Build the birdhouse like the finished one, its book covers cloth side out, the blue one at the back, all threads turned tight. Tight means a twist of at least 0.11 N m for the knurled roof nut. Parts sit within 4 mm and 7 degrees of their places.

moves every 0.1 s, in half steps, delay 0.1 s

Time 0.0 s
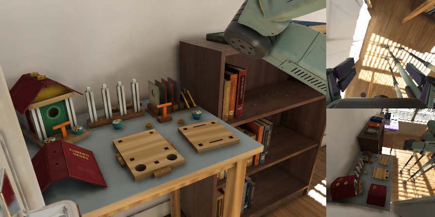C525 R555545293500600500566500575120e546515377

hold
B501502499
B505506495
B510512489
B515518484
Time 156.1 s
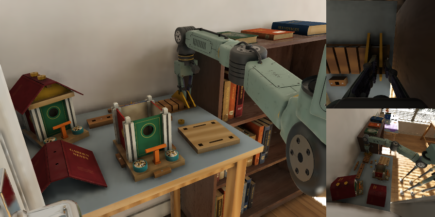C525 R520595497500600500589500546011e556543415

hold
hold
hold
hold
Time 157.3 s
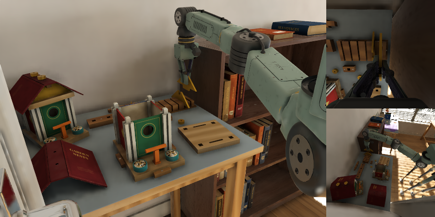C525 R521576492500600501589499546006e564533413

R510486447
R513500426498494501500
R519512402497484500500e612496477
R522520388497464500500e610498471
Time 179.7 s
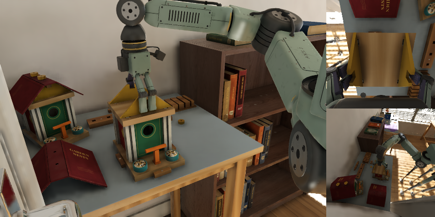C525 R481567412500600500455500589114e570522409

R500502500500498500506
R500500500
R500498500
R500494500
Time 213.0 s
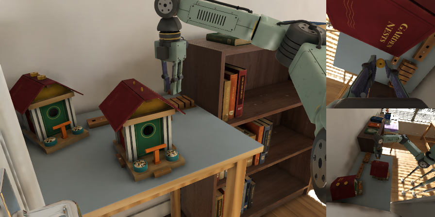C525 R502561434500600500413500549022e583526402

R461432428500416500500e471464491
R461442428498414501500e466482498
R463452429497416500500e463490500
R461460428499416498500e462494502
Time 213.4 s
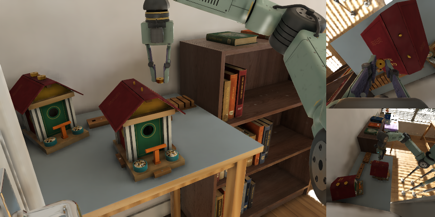C525 R495549420500600500400500496022e578521401

R463470429500418500500e460498503
R467486441500430500500e473496499
R475496453498442501500e482484494
R484506469498462501500e495486494
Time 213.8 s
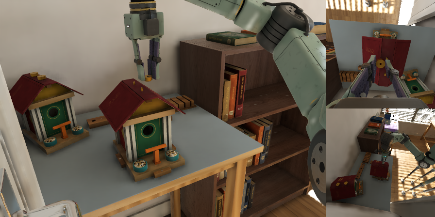C525 R488544406500600501417500444022e571520401

R491512484500480500500
R496510495500492500500
R499504498
hold
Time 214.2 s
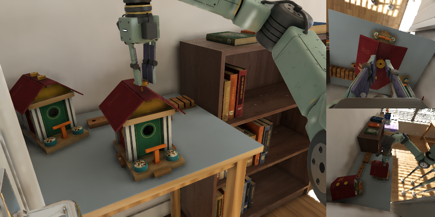C525 R486545403500600500426500433022e570518400

hold
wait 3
R498500501
R495504504
R494506508
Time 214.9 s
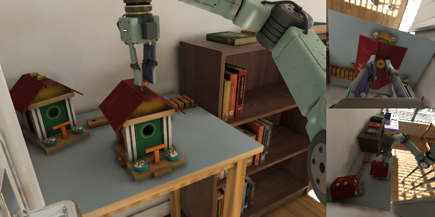C525 R486546403500600500426500433022e570518400

R494506508
R494506508
R494508505
R497510503
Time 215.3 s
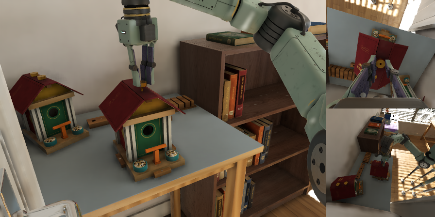C525 R485547405500600500426500433022e569519401

R500510500
R501512502
R501512502
R500510500
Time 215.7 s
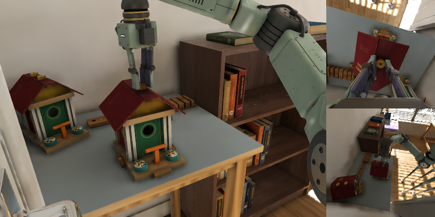C525 R484549405500600500426500433022e569521402

R500500500
hold
hold
R500500500
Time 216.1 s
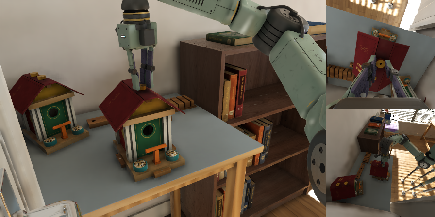C525 R484549405500600500426500433022e569521402

hold
hold
R500500500500548500500
R500500500500598500500e512470487
R501500502500616500500
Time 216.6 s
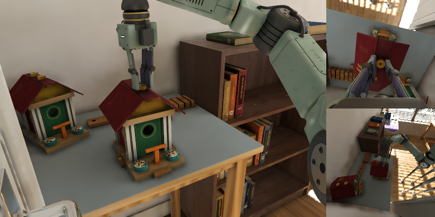C525 R484549405500600500412500452022e569518400

R500500500500620500500e511460480
R500500500500620500500
R500500500500620500500e502486493
R500500500500618500500e500500500
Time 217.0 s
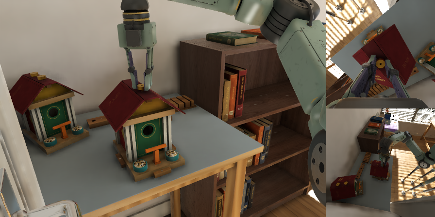C525 R484549405500600500403500526022e571512397

R500500500500618500500e500498500
R500500500500620500500e497504503
R500500500500618500500
R500500500500620500500e498504501
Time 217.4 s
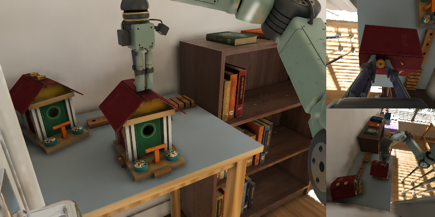C525 R484549405500600500468500595022e571512397

R500500500500620500500
R500500500500622500500e500504503
R500500500500620500500e501502502
R500500500500620500500e500504503
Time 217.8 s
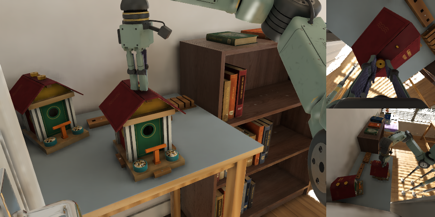C525 R484549405501600500542500591022e571512397

R500500500500620500500
R500500500500620500500e502498499
R500500500500620500500e500508503
R500500500500618500500e500502500
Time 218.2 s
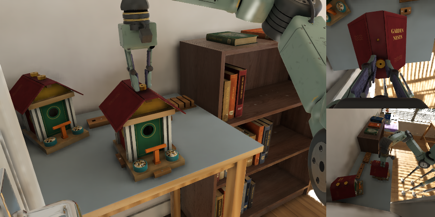C525 R484549405500600500599500515022e571512397

R500500500500620500500e500504503
R500500500500618500500
R500500500500620500500e500500500
R500500500500618500500
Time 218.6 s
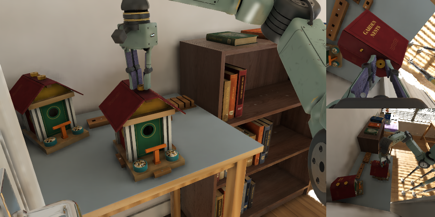C525 R484549405500600500575500434022e571512397

R500500500500614500500
R500500500500572500500
R500500500500526500500
hold
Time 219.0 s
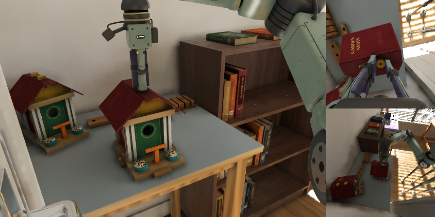C525 R484549405500600500520500402022e572509396

hold
hold
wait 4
R500500497500450500511
R500500497500400500500
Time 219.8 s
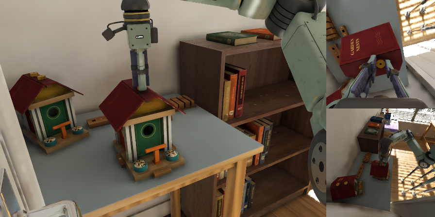C525 R484549405500600500522500402022e572509396

R500500500500378500500e487540522
R498500501500380500500
R500500500500380500500e488534516
R500500500500380500500
